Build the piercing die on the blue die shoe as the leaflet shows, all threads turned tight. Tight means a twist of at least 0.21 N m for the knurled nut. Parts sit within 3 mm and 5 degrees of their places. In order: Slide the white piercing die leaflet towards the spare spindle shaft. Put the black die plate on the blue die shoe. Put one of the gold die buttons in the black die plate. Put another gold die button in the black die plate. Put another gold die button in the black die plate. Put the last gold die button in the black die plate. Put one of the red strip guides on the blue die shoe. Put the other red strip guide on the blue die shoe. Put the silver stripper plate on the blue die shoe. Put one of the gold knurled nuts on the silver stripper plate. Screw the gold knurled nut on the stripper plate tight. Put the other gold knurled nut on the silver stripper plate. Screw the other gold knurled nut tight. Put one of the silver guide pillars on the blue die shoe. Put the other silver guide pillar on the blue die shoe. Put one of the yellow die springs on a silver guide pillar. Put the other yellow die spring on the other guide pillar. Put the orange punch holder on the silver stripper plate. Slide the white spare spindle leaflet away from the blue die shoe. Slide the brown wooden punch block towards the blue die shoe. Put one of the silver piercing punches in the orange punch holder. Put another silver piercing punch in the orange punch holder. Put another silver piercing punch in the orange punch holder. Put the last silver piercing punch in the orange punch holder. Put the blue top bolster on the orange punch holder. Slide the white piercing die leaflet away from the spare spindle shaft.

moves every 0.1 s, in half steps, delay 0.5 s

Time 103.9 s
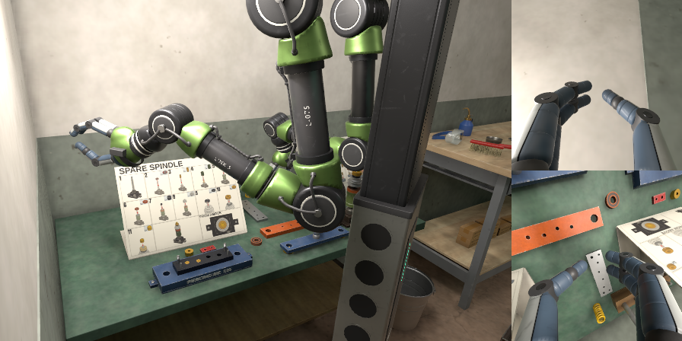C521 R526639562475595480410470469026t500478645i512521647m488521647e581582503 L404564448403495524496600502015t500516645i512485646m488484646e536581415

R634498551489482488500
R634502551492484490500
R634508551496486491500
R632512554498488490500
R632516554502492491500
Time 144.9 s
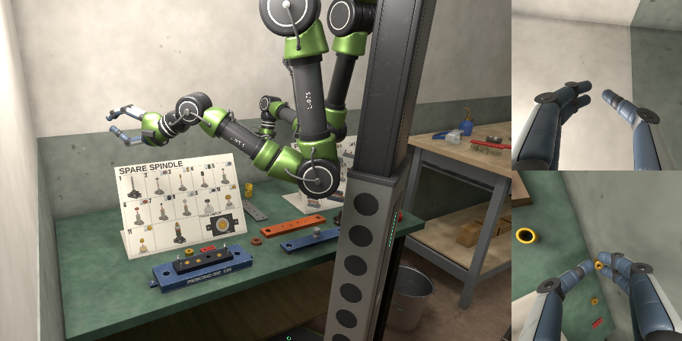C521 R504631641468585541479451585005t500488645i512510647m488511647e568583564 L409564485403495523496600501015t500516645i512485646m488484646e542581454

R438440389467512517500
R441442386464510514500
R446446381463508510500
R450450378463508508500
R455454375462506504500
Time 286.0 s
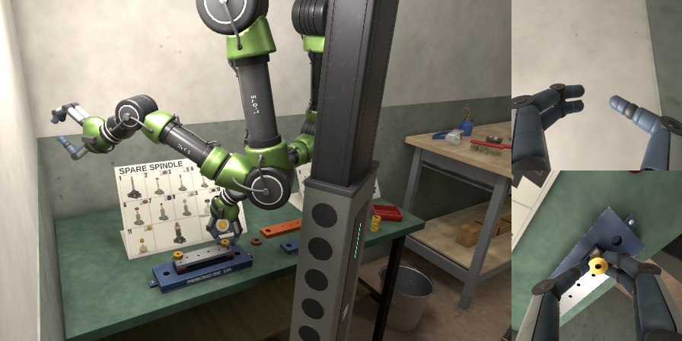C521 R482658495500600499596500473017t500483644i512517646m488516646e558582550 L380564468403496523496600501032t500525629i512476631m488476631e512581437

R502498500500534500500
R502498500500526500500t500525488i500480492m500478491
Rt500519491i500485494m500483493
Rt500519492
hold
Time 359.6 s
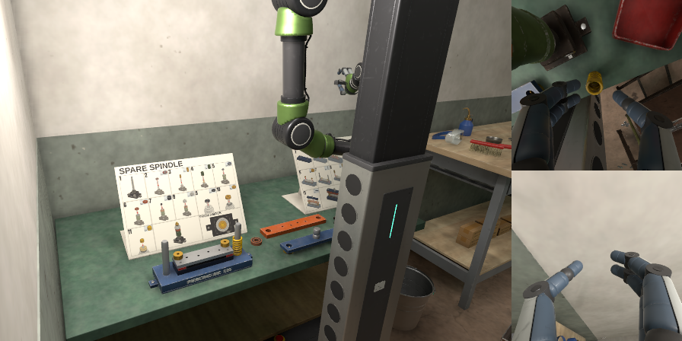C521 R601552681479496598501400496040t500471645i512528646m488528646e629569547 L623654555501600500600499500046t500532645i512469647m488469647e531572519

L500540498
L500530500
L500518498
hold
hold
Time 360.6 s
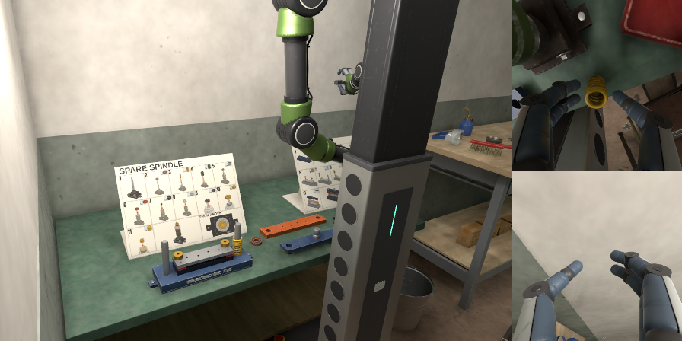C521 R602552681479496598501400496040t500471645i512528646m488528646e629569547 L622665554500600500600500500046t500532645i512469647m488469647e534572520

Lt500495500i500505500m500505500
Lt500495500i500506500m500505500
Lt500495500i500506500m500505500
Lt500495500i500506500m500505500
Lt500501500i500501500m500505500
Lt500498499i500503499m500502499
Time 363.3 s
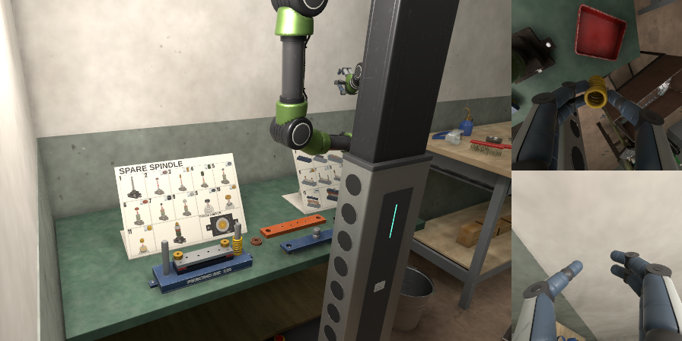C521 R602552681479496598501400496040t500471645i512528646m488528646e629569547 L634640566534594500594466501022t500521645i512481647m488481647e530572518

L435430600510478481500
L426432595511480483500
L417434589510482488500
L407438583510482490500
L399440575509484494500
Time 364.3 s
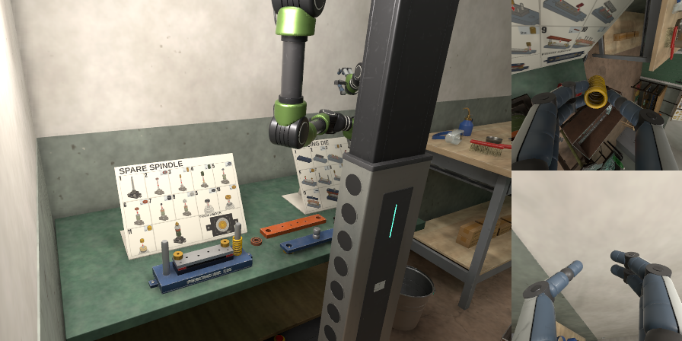C521 R602552681479496598501400496040t500471645i512528646m488528646e629569547 L617610611562574526572433518022t500521645i512481647m488481647e528572518

L370468534507484513500
L367472528508484517500
L365478520506484519500
L364482513505484522500
L362486507503484522500
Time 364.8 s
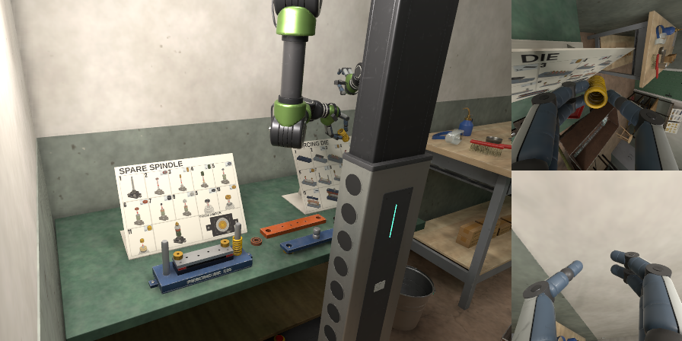C521 R601552681479496598501400496040t500471645i512528646m488528646e629569547 L593599625559572537570432521022t500521645i512481647m488481647e528572516

L363490500501484524500
L364492494500484527500
L363496488498482529500
L363498482498482529500
L364500478496482529500
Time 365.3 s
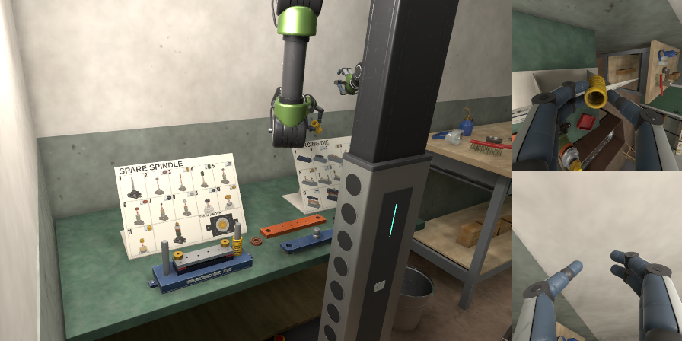C521 R601552681479496598501400496040t500471645i512528646m488528646e629569547 L566594632547575547574438526022t500521645i512481647m488481647e528572515

L365502471496482529500
L366502467494482532500
L367504461493484532500
L370504456493484532500
L371502452491484533500
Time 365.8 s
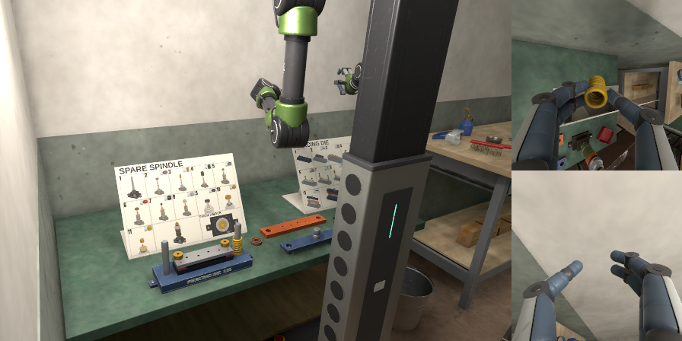C521 R601552681479496598501400496040t500471645i512528646m488528646e629569547 L536593632527581552580451535022t500521645i512481647m488481647e529572515

L374504447491484533500
L375504441489486533500
L376502436487486533500
L379502432485486534500
L383502429485488534500
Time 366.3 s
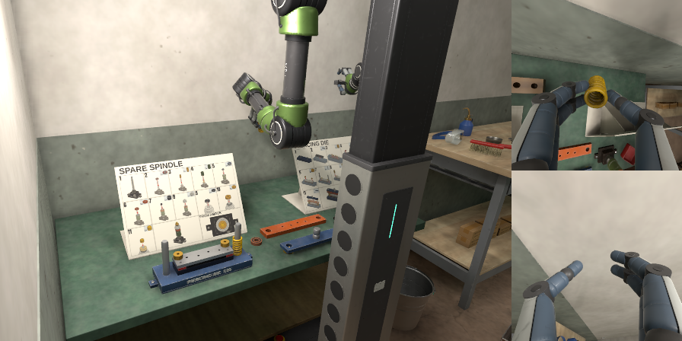C521 R601552681479496598501400496040t500471645i512528646m488528646e629569547 L508593626503586551584470546022t500521645i512481647m488481647e529572515

L386502424483490534500
L387500420483492534500
L390500415480492533500
L393500412480494533500
L397500409478496533500
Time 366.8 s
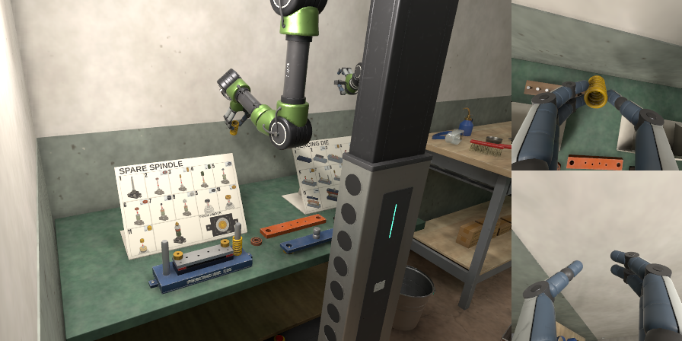C521 R601552681479496598501400496040t500471645i512528646m488528646e629569547 L481594614478587544583493556022t500521645i512481647m488481647e529572515

L400498405476498534500
L404498402472500532500
L407498397470502533500
L412498394468506531500
L415498389467508529500
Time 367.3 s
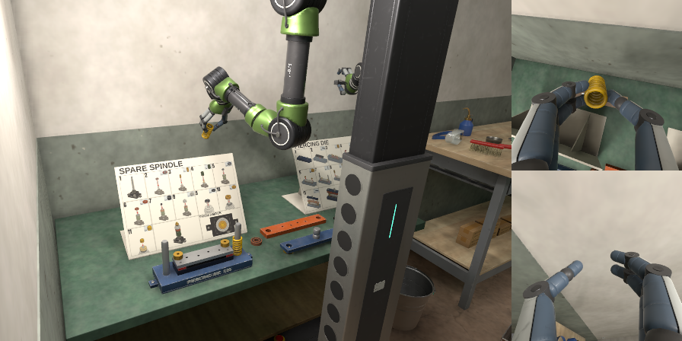C521 R601552681479496598501400496040t500471645i512528646m488528646e629569547 L456595598456584532578518560022t500521645i512481647m488481647e529572516

L420500384463512526500
L426502381460516525500
L433504377457520521500
L439506374457522517500
L446508372453526512500
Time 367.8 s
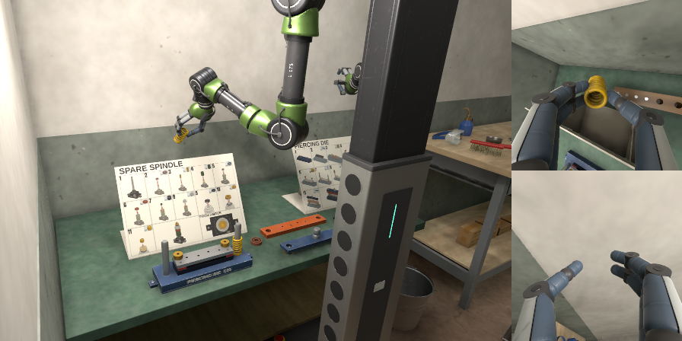C521 R601552681479496598501400496040t500471645i512528646m488528646e629569547 L435595578438576518571546553022t500521645i512481647m488481647e528572517

L454512369451530508500
L464518367449534503500m500508497
L475524364448536497500
L487530364448540488500
L500534363449542482500
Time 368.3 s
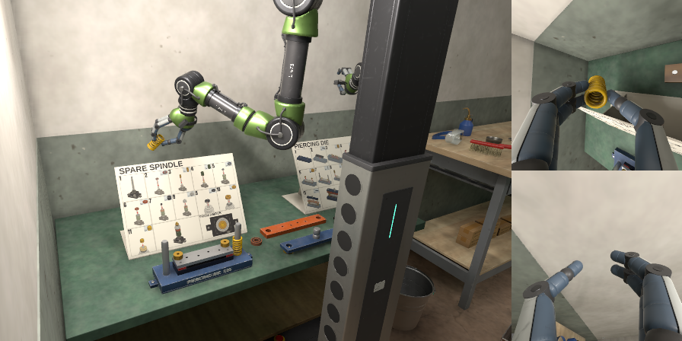C521 R601552681479496598501400496040t500471645i512528646m488528646e629569547 L419595553427568507566569530022t500521645i512481647m488481647e526572518

L513540366452544475500
L526544370456546468500
L539546375461546461500
L548546379464546456500
L559546385470546453500
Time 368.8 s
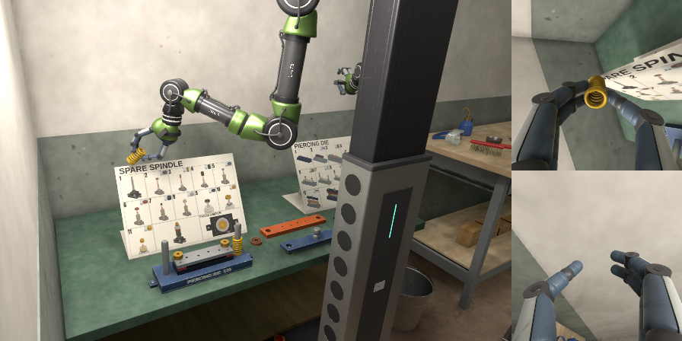C521 R601552681479496598501400496040t500471645i512528646m488528646e629569547 L411599526426568502567573488022t500521645i512481647m488482646e522572517

L569546391473544450500
L578544397478544445500
L581540407483540446500
L560526434489528459500
L535514464493516477500
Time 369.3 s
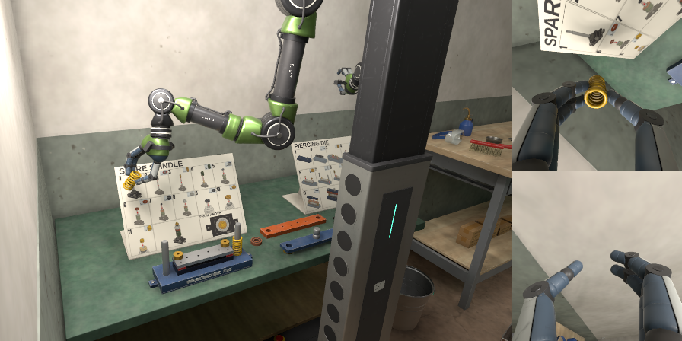C521 R601552681479496598501400496040t500471645i512528646m488528646e629569547 L415609499444583502569549447022t500521645i512481647m488482646e519572516

hold
hold
hold
hold
hold
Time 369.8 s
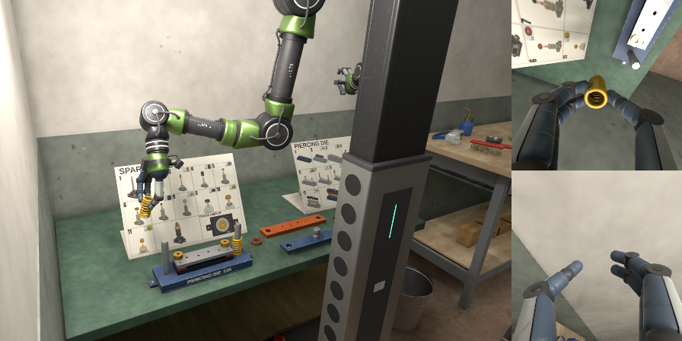C521 R601552681479495598501400496040t500471645i512528646m488528646e629569547 L430618479475597501561516422022t500521645i512481647m488481646e516571514

L531514475498512482500
L557528451499522465500
L563542448498524464500
L549544461498518472500
L528532480499510484500
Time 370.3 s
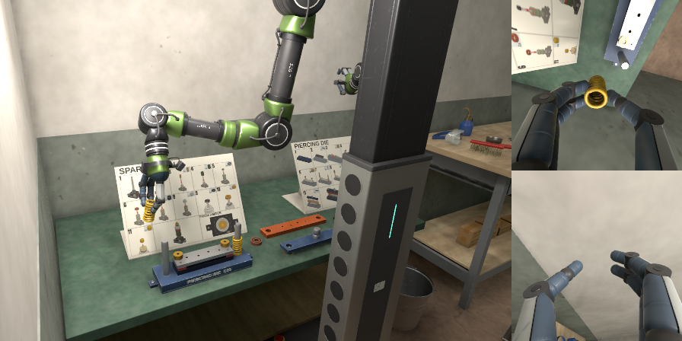C521 R601552681479496598501400496040t500471645i512528646m488528646e629569547 L432618477480598500559512420022t500521645i512481647m488481646e515571513

L514516491
L505504497500502498500
hold
hold
hold
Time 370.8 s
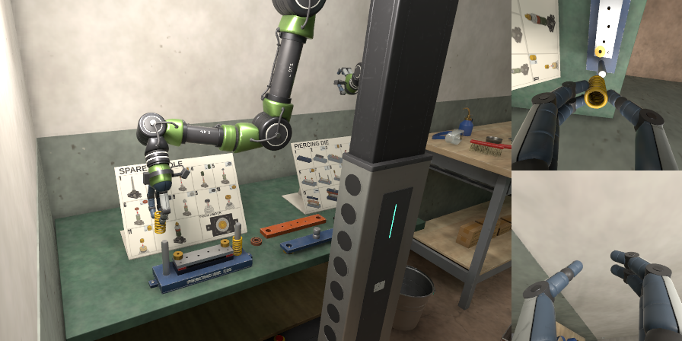C521 R601552681479495598501400496040t500471645i512528646m488528646e629569547 L440625470497600500551502414022t500521645i512481647m488481646e515571512

hold
L502502502502500500500
L502508502504500499500
L502510502
L502510502504500501500
L502510500
L502510500
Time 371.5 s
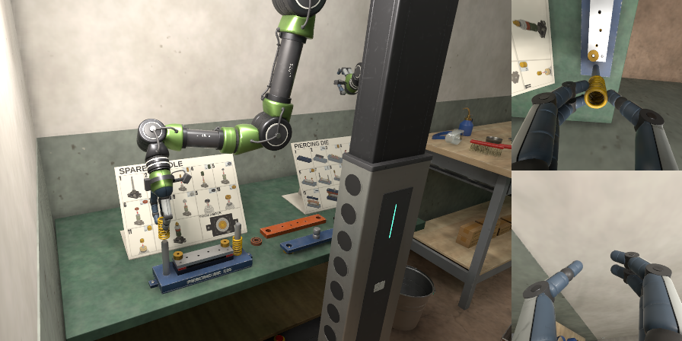C521 R601552681479495598501400496040t500471645i512528646m488528646e629569547 L442627469500600500549500413022t500521645i512481647m488481646e515571512

L502510500500500500500
L502510500
L502512500
L502514500
hold
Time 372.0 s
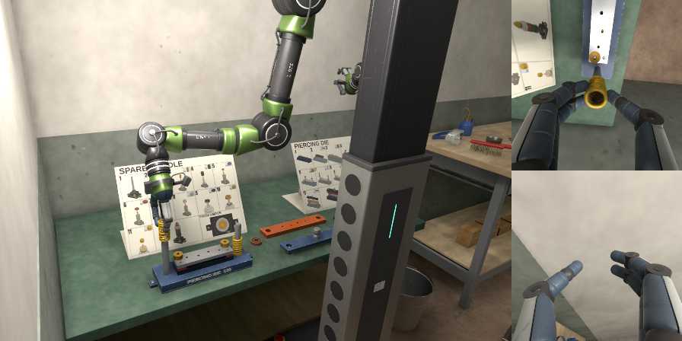C521 R601552681479495598501400496040t500471645i512528646m488528646e629569547 L442629469500600503549502413022t500521645i512481647m488481646e514571512

hold
hold
hold
hold
Li500510496
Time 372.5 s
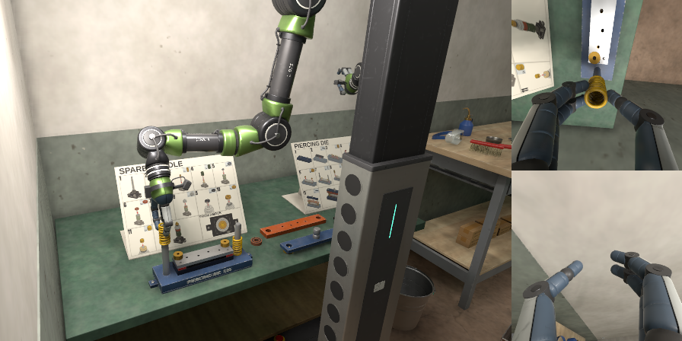C521 R601552681479495598501400496040t500471645i512528646m488528646e629569547 L442632469501600502549502413022t500521645i512481647m488481646e514571512

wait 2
L504520501
L504542501
L502564502
L502574500
L502580500
L502580500
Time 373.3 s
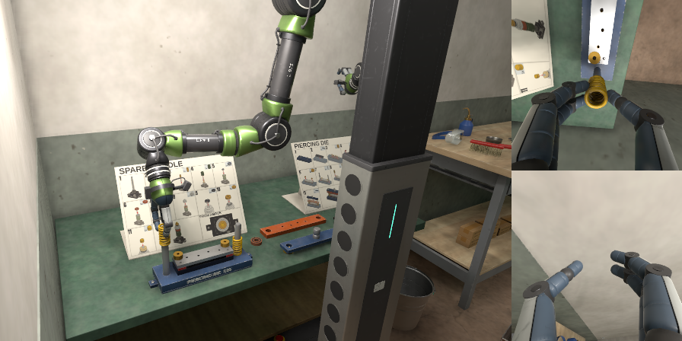C521 R601552681479495598501400496040t500471645i512528646m488528646e629569547 L442632469501600502549502413022t500521645i512481647m488482646e514571512

L502570500
L502558500
L502542500
L502526500
L502512500
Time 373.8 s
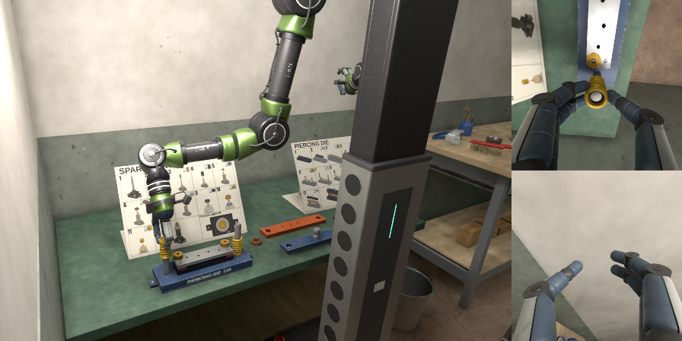C521 R601552681479496598501400496040t500471645i512528646m488528646e629569547 L442645469501600502549502413022t500521645i512481647m488482646e513571511

hold
hold
hold
Lt500495499i500505499m500504499
Lt500501500i500501500m500501500
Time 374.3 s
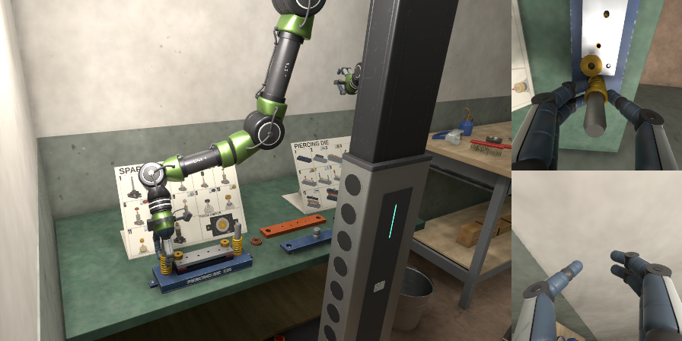C521 R601552681479495598501400496040t500471645i512528646m488528646e629569547 L442657469501600502549502413022t500521645i512481647m488482646e509570510

Lt500501500i500498500m500498500
Lt500502500i500497500m500497500
Lt500503500i500496500m500496500
Lt500506500i500493500m500493500
hold
hold
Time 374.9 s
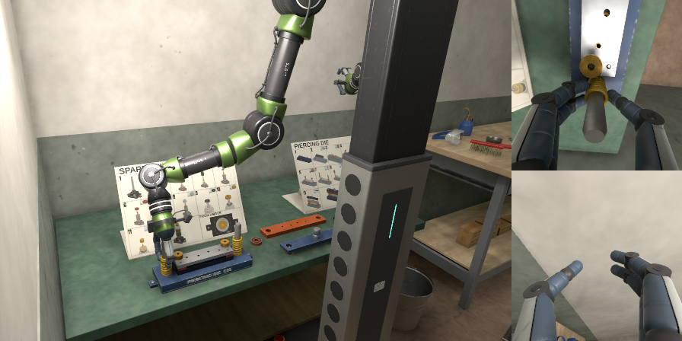C521 R601552681479495598501400496040t500471645i512528646m488528646e629569547 L442658469501600502549502413025t500523646i512480647m488481647e509570510

Lm500498500
hold
hold
hold
L502476500
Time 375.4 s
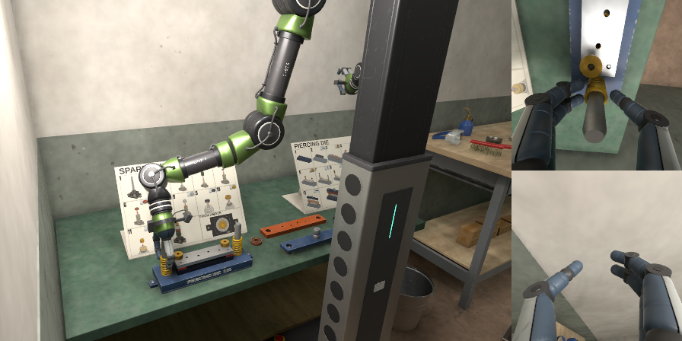C521 R601552681479495598501400496040t500471645i512528646m488528646e629569547 L442658469501600502549502413038t500528646i512473647m488474647e509570510

L502448500
L502412500
L503388503t500504500i500496500m500496500
L502380520502502502500t500512500i500488500m500488500
L503384542505506503500t500513500i500487500m500486500
L506408576509510506500m500490500
L508430605512516510500
L512450622515518511500
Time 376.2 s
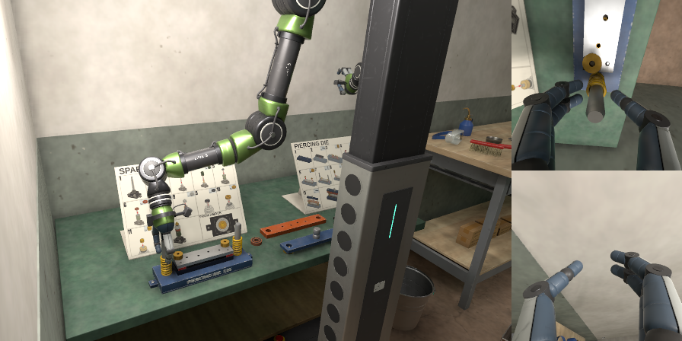C521 R601552681479495598501400496040t500471645i512528646m488528646e629569547 L442651469500600502549502413040t500529646i512472647m488472647e511571511

L515458630513520512500
L520460631513522512500
L524460632513522512500
L525458630513524514500
L527456629513524514500
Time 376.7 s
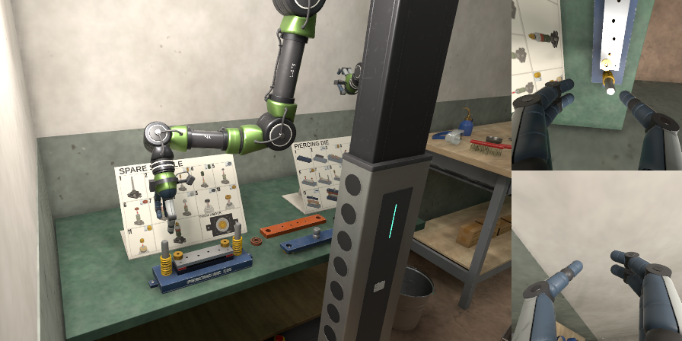C521 R601552681479495598501400496040t500471645i512528646m488528646e629569547 L442630480497600506545507411066t500542646i512459647m488459647e519572515

L529452627514526516500
L529448627512526516500
L529444625510526518500
L526442623510526520500
L528442623511524522500
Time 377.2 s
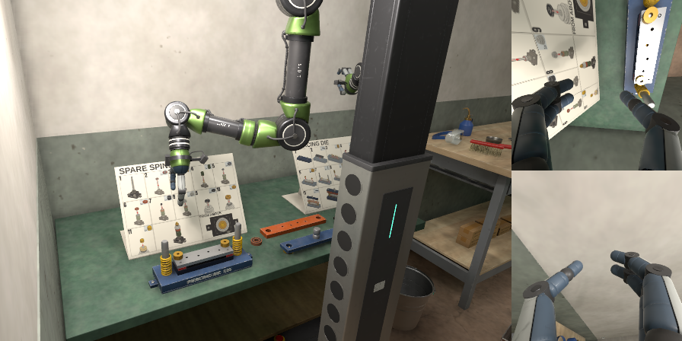C521 R601552681479496598501400496040t500471645i512528646m488528646e629569547 L446621507490598515530517406067t500543646i512459647m488459647e532572517

L528442623511524522500
L532446624511522522500
L534450624515520521500
L543458624516518519500
L550468622520516516500
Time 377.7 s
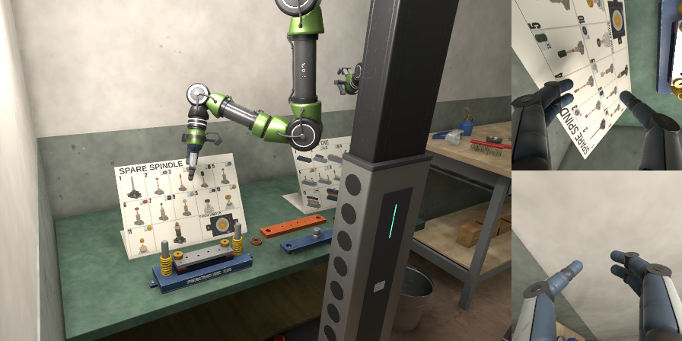C521 R601552681479495598501400496040t500471645i512528646m488528646e629569547 L452610533482596523510525404067t500543646i512459647m488459647e541571513

L562480620521512512500
L572490616524510507500
L582504609523508501500
L591518599522506495500
L600534587520502488500
